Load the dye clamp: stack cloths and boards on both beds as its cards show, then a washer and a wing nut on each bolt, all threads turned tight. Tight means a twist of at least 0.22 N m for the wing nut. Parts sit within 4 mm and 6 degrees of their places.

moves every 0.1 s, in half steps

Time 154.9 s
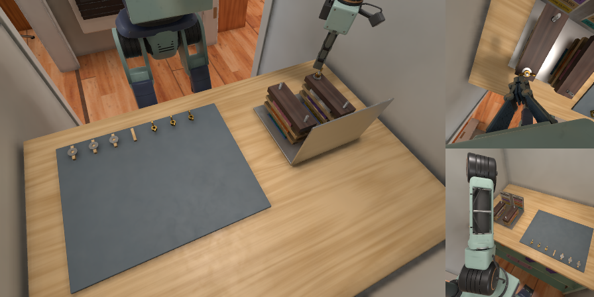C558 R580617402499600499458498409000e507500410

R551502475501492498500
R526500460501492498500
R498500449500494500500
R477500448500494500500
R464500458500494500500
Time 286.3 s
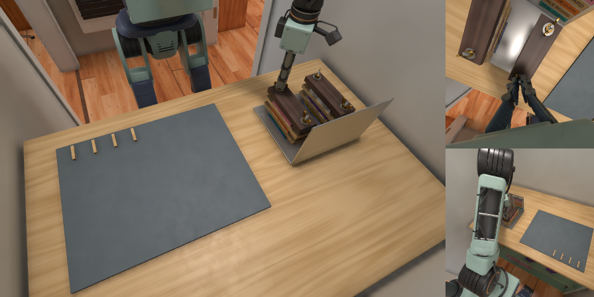C558 R548618383500600499463499407007e487490404

R499500502502558501500
R499500502500538500500
hold
hold
R500500500500526500500
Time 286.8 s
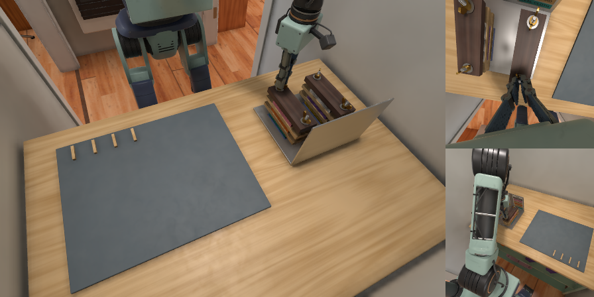C558 R548618383500600499436499423007e488489407

R500500500500554500500
R500500500500564500500
R500500500500560500500e509498511
R500500500500536500500
hold
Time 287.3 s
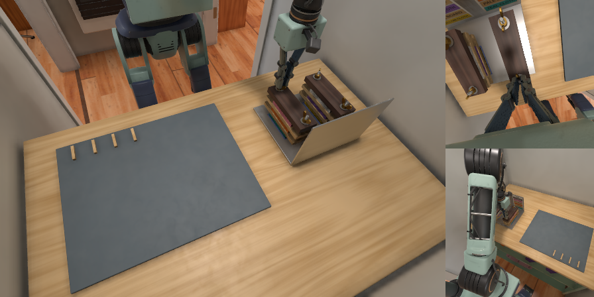C558 R548618383500600499409500459007e491488410

R500500500500502500500
hold
R500500500500506500500
R500500500500528500500
R500500500502550501500
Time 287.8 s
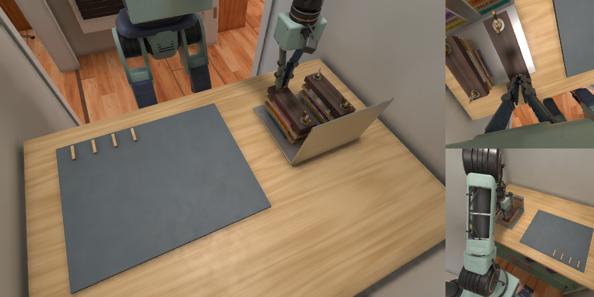C558 R548618383500600499404500472007e491488411

R500500500502560501500
R500500500500558500500
R499500502498536499500
hold
hold
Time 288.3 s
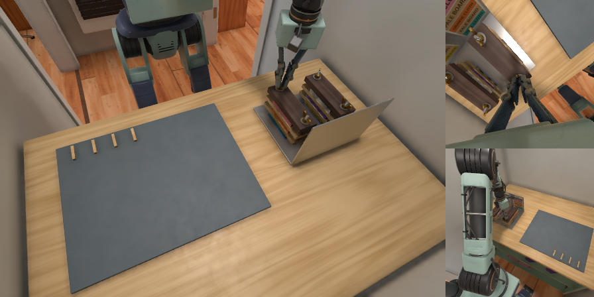C558 R548618383500600499400500505007e494487414

R498500499502528501500
R498500499502554501500
R500500500499562502500
R499500502499558502500
R498500499500536500500
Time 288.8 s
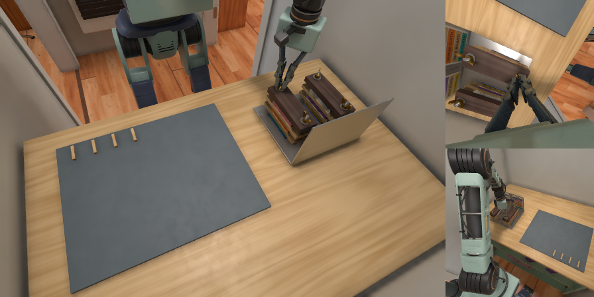C558 R548618383500600500412500548008e496487417

hold
hold
R498500499500528500500
R498500499500554500500
R499500502500564500500
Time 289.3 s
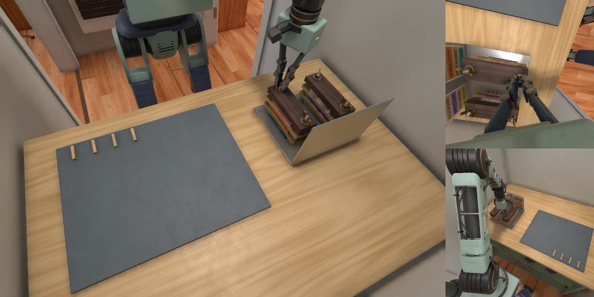C558 R548618383500600499427501568013e497487419

R499502502500562500497
R498502499500540500500
hold
R498502499499512502500
hold
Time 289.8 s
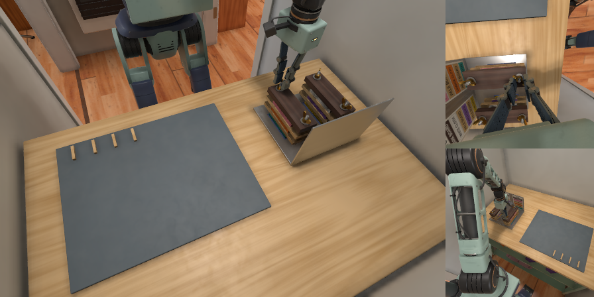C558 R548618383500600499442501581019e499486421

hold
R498502499500510500500
hold
hold
R498502499500510500517
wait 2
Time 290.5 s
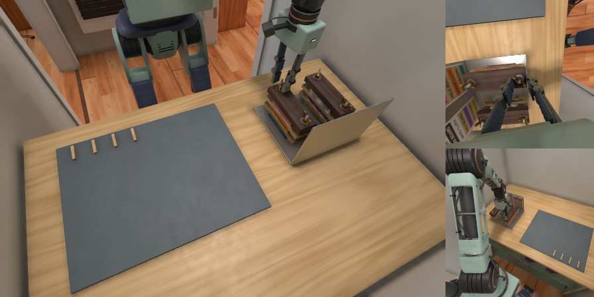C558 R548618383500600499444501583033e499486421

hold
R500490500
R501474498e485490501
R495452503500496500500
R486430510500490500500
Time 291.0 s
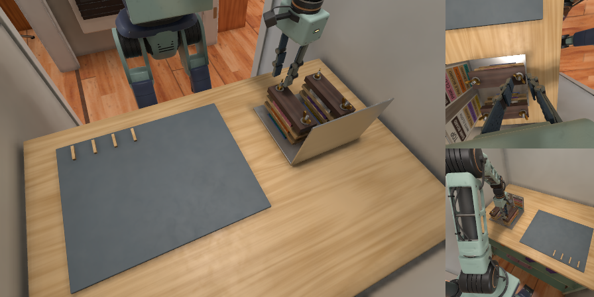C558 R547611383500600499443501582037e496484422

R473428523502480501523
R462444531502472501500
R455458533500468500500
R452462535500466500500
R457466532501470503500
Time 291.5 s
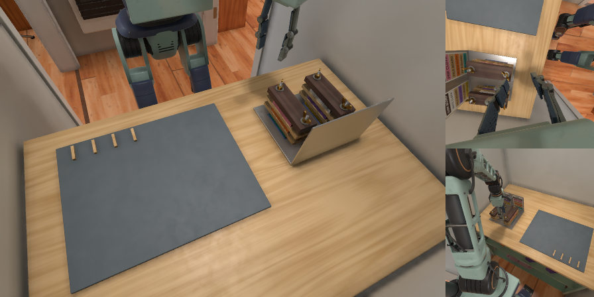C558 R537597391501600499425501566060e481473432

R466474525501476503500
R480484516499484502500
hold
R497500501502498501500
hold
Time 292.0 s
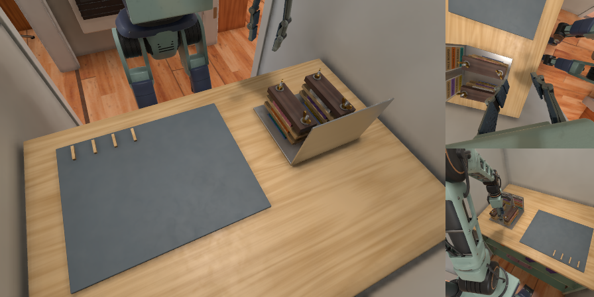C558 R532594395500600500417500556060e476471436

hold
hold
hold
hold
hold
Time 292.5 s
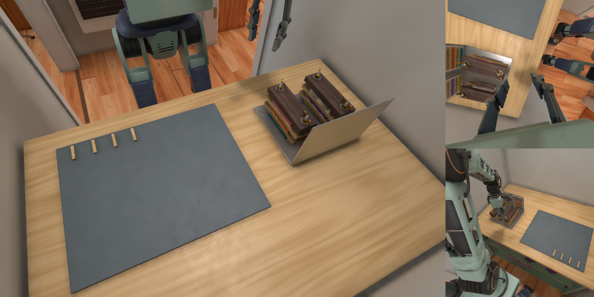C558 R532594395500600500417500556060e476471436

hold
hold
hold
hold
hold
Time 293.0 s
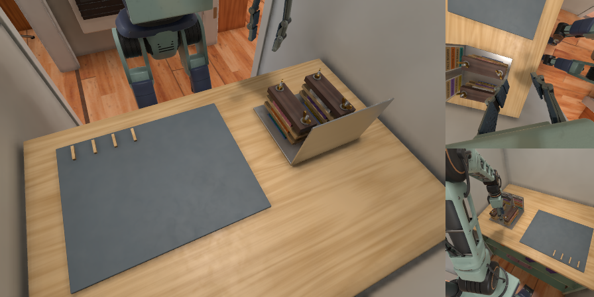C558 R532594395500600500417500556060e476471436

done
